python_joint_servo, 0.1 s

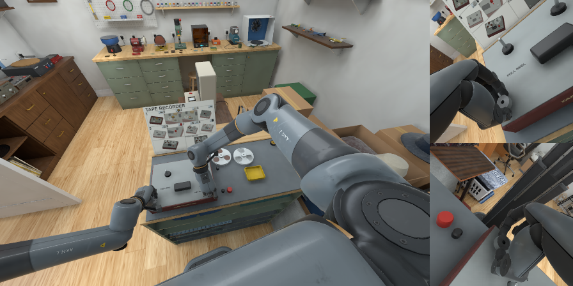R joints 80 31 -124 72 -45 67 30, 400 -98 71, 0 1 -100, -100 -4 0, 10, tips 18 28 107, 25 63 109, 6 46 64, -14 42 56. L joints 53 67 -108 120 -4 -51 109, 438 160 87, 0 0 -100, -99 11 0, 17, tips 17 -29 123, 25 -64 125, 6 -62 124, -14 -58 121. Torso joints 831. Base. Head -19 49. Camera 123 -26 753, 62 -22 -75, -33 -94 0
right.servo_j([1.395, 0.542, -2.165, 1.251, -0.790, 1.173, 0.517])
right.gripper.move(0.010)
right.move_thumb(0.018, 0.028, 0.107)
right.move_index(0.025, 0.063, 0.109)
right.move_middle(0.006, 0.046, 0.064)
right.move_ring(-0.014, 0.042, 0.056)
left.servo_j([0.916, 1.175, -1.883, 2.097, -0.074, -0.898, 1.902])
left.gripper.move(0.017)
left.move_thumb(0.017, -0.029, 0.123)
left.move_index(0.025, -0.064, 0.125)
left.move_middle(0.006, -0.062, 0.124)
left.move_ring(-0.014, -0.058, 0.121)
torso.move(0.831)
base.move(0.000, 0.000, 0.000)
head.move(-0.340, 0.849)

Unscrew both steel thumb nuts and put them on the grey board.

right.servo_j([1.473, 0.408, -2.223, 1.245, -0.945, 1.257, 0.287])
right.gripper.move(0.000)
right.move_thumb(0.018, 0.033, 0.105)
right.move_index(0.026, 0.058, 0.107)
right.move_middle(0.006, 0.045, 0.064)
right.move_ring(-0.013, 0.042, 0.056)
left.servo_j([0.844, 1.033, -1.772, 2.107, 0.109, -1.315, 2.156])
left.gripper.move(0.003)
left.move_thumb(0.020, -0.039, 0.121)
left.move_index(0.024, -0.058, 0.123)
left.move_middle(0.006, -0.061, 0.123)
left.move_ring(-0.013, -0.058, 0.120)
